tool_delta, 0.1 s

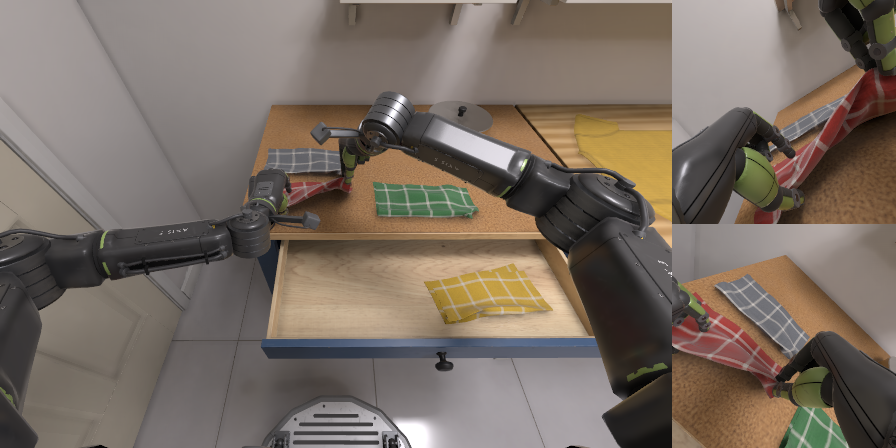R 25 420 490, -8 100 -1, -24 0 97, 0, tips 14 41 126, 17 55 127, 7 45 63, -10 43 56, -22 42 51. L -120 467 485, 8 81 58, 5 58 -82, 30, tips 11 -5 124, 21 -56 126, 7 -44 69, -10 -41 62, -21 -40 55. Base. Head 0 50. Camera 1308, 0 77 64, 100 0 0

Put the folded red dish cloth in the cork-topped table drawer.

R500500500t503518494i502483494m500500500r500500500l500500500 L490501498t500500500m500500501r500500500l500500500
